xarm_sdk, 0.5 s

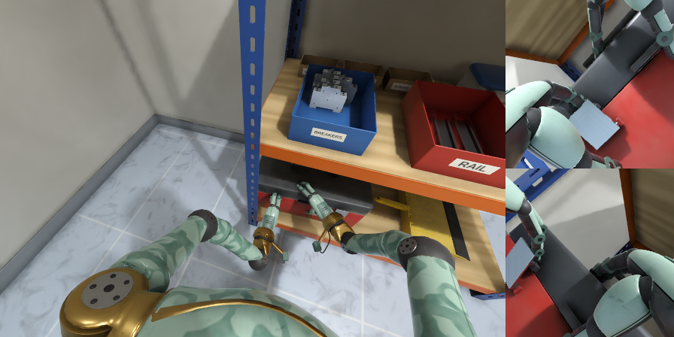R 488 -37 250, 50 47 -73, 53 50 68, 81, tips 13 -10 103, 18 89 104, 4 89 105. L 445 50 211, 73 4 -68, -68 -4 -73, 63, tips 13 -5 105, 18 -81 104, 3 -81 105. Camera 117 23 866, 57 19 -80, 32 -95 0
right.set_servo_cartesian([488.2, -37.5, 249.5, 137.0, 0.2, 133.2])
right.set_gripper_position(850)
right.move_thumb(12.9, -10.5, 103.2)
right.move_index(17.8, 88.6, 104.3)
right.move_middle(3.6, 89.5, 105.2)
left.set_servo_cartesian([444.9, 49.7, 210.9, -132.8, 0.1, -86.8])
left.set_gripper_position(667)
left.move_thumb(13.0, -5.4, 104.6)
left.move_index(17.8, -81.1, 104.4)
left.move_middle(3.5, -81.3, 104.9)

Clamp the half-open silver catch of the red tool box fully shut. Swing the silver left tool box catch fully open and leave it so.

right.set_servo_cartesian([486.0, -38.6, 237.7, 139.7, -0.1, 133.2])
right.set_gripper_position(757)
right.move_thumb(12.6, -10.3, 103.3)
right.move_index(16.8, 73.9, 107.6)
right.move_middle(3.6, 70.6, 106.5)
left.set_servo_cartesian([419.1, 48.4, 192.5, -138.0, 0.2, -86.9])
left.set_gripper_position(578)
left.move_thumb(13.1, -4.9, 104.6)
left.move_index(17.7, -71.9, 105.3)
left.move_middle(3.5, -73.9, 105.7)
